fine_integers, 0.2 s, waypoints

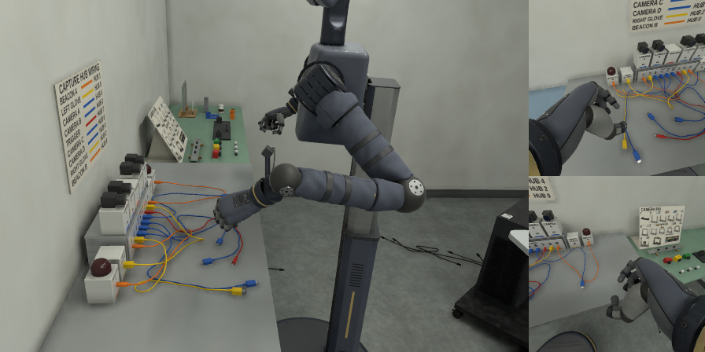R 266 -369 240, 19 49 -85, 93 -36 0, 17, tips 17 24 106, 17 69 108, 6 43 74, -10 40 66, -21 39 60. L 263 372 241, 19 -49 -85, -93 -36 0, 17, tips 15 -24 124, 15 -69 126, 6 -43 74, -9 -40 66, -21 -39 60. Base. Camera 64 1295 776, 11 -91 -40, -99 -15 5
26551,-36914,24026,-22785,-15543,-6415,1683,1677,2442,10611,1720,6926,10793,630,4324,7429,-1032,4050,6564,-2130,3909,5951,26346,37155,24106,22789,-15606,6437,1680,1514,-2437,12445,1513,-6886,12561,631,-4348,7414,-943,-3981,6558,-2121,-3882,5973,0,0,0

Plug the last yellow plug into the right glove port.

26574,-36944,24012,-22787,-15540,-6419,1728,1649,2407,10616,1638,6968,10785,660,4306,7353,-1044,4070,6570,-2083,3915,5895,26347,37158,24097,22791,-15608,6427,1702,1537,-2407,12441,1499,-6905,12559,626,-4343,7416,-947,-3980,6565,-2088,-3892,5919,-1055,-63,1261
